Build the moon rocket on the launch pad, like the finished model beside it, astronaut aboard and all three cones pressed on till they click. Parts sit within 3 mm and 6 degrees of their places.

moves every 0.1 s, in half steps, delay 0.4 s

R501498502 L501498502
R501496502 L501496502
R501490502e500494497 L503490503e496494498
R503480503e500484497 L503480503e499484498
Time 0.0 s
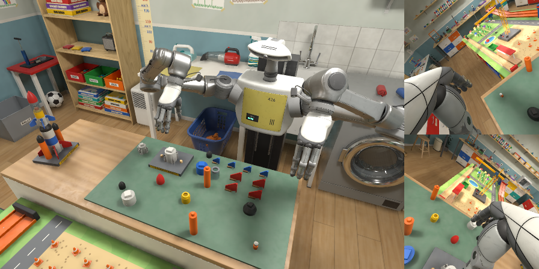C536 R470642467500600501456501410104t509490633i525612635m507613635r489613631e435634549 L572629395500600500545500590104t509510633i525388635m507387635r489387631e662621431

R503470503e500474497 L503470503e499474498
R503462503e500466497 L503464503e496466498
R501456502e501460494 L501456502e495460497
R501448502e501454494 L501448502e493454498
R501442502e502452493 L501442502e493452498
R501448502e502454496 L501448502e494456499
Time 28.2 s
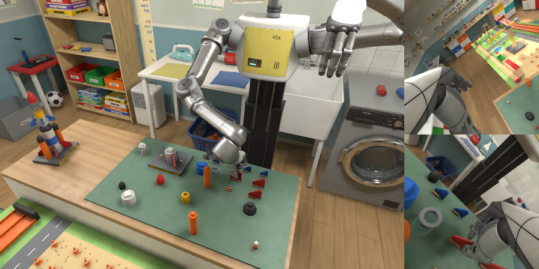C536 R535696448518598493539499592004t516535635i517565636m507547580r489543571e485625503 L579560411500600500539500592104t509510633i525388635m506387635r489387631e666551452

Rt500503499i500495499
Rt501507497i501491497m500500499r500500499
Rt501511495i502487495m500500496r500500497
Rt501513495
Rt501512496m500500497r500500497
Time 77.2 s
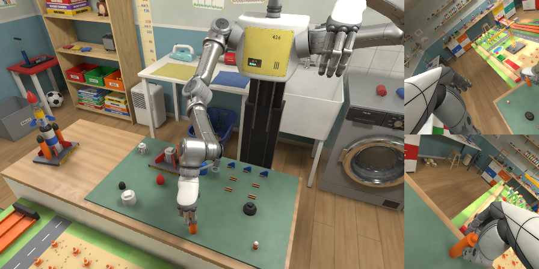C536 R491684386500600501485500401021t515530634i526567635m506567635r489545563e494625500 L579560411500600500539500592104t509510633i525388635m507387635r489387631e666551452

R500472506t500511497
R497448506499502499500t500511497
R500424506499504499500t500511498e476474497
R496404510500506500500t500511498
R496392516500510500500t500511497
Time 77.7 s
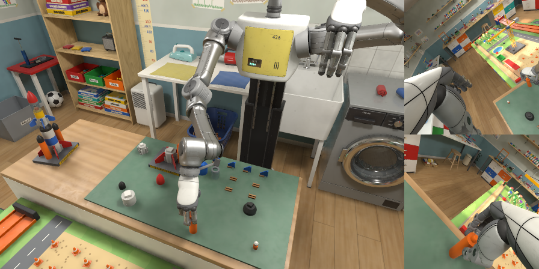C536 R491684386500600501486501401021t515530634i526567635m506567635r489546560e493626500 L579560411500600500539500592104t509510633i525388635m507387635r489387631e666551452

R490392531500510500500t500511497
R480400550500510500500t500511497
R470420570501510499500t500511497
R462438588501512499500t500511497
R457460599503512500500t500511497
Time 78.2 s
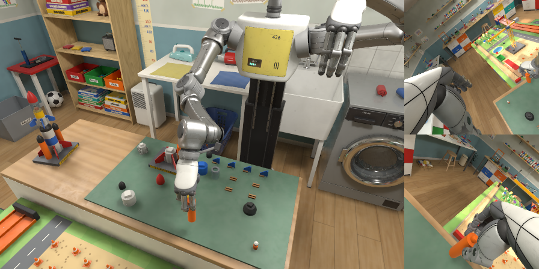C536 R490665387500600500481500402021t515530634i526567635m506567635r489546560e485621501 L579560411500600500539500592104t509510633i525388635m506387635r489387631e666551452

R455472603503510500500t500511497e434522564
R457482605503510500500t500511497e437520567
R455486606501510499500t500511497
R455486606501512499500t500511498
R455486606503510500500t500511498
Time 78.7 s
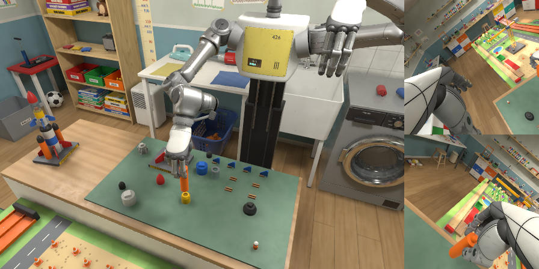C536 R483646405500600499471499404021t515530634i526567635m506567635r489546560e469624512 L579560411500600500539500592104t509510633i525388635m507387635r489387631e666551452

R455486606503510500500t500511497
R455486606504510498500t500512497
R455486606503512500500t500512497
R457486605503512500500t499511497
R455486606503510500500t499511497
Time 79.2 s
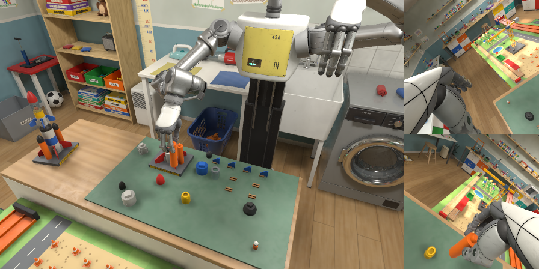C536 R472642431500600499463499407021t515530634i526567635m506567635r489546560e454630531 L579560411500600500539500592104t509510633i525388635m506387635r489387631e666551452

R455488606503510500500t499511497
R457498605501512499500t499511497m500496499
R458512603501512499500t499511497
R463540592503510500500t499511497e489514599
R470568573503510500500t499511497
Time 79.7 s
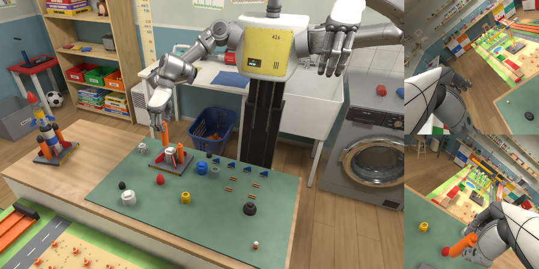C536 R461639457500600499454499411021t515530634i526567635m506567635r489546560e444633552 L579560411500600500539500592104t509510633i525388635m506387635r489387631e666551452

R479592549503512500500t499511497
R490604526500512500500t499511497
R498606511500510500500t499511497
R502602504501510501500t499511497
R503582503t499511497
